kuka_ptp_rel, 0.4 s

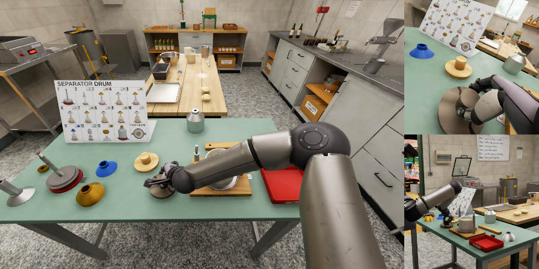R joints 117 9 55 113 -135 -38 138, 431 175 46, -7 48 -88, 99 14 0, 31, tips 13 17 104, 21 59 105, 5 62 105, -8 36 47. Torso joints 723. Base. Camera 128 12 554, 75 4 -67, 5 -100 1

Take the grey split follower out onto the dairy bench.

PTP_REL {A1 -0.39, A2 0.07, A3 -0.10, A4 0.02, A5 -0.55, A6 -0.12, A7 0.22}
GRIP(16.2)
SET_thumb({thumb_x -1.0, thumb_y -4.3, thumb_z 3.5})
SET_index({index_x 0.2, index_y 1.9, index_z 1.0})
SET_middle({middle_x 0.4, middle_y 2.1, middle_z 1.0})
